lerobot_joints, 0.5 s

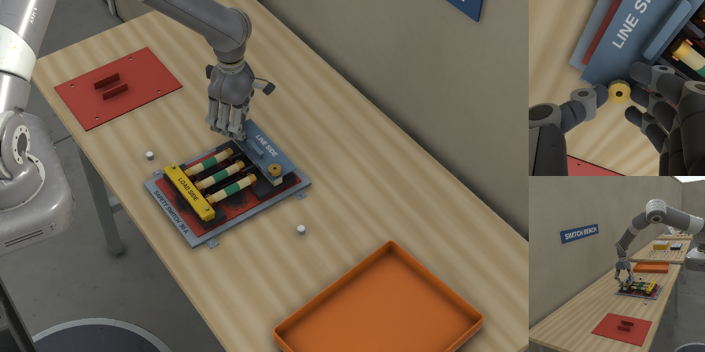R joints -57 62 -54 101 47 62 99, 585 172 954, 0 0 -100, -78 -63 0, 25, tips 0 -22 174, 30 23 177, 0 26 178, -30 22 177. Torso joints 910. Base. Camera 136 -1093 2293, 25 61 -75, 91 -42 -4
{"j1.pos": -57.4, "j2.pos": 62.4, "j3.pos": -53.9, "j4.pos": 101.3, "j5.pos": 47.0, "j6.pos": 62.1, "j7.pos": 98.7, "grip.pos": 17, "thumb_x.pos": 0.0, "thumb_y.pos": -22.3, "thumb_z.pos": 173.6, "index_x.pos": 30.3, "index_y.pos": 22.9, "index_z.pos": 176.9, "middle_x.pos": 0.0, "middle_y.pos": 26.3, "middle_z.pos": 177.7, "ring_x.pos": -30.3, "ring_y.pos": 22.4, "ring_z.pos": 177.0, "t1.pos": 909.5, "forward.pos": 0.0, "left.pos": 0.0, "turn_left.pos": 0.0}

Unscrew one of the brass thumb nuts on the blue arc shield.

{"j1.pos": -51.0, "j2.pos": 55.7, "j3.pos": -43.5, "j4.pos": 101.6, "j5.pos": 38.7, "j6.pos": 53.2, "j7.pos": 58.3, "grip.pos": 6, "thumb_x.pos": 0.0, "thumb_y.pos": -16.9, "thumb_z.pos": 172.9, "index_x.pos": 30.3, "index_y.pos": 19.3, "index_z.pos": 176.9, "middle_x.pos": 0.0, "middle_y.pos": 18.4, "middle_z.pos": 176.9, "ring_x.pos": -30.3, "ring_y.pos": 18.7, "ring_z.pos": 177.0, "t1.pos": 908.2, "forward.pos": 0.0, "left.pos": 0.0, "turn_left.pos": 0.0}
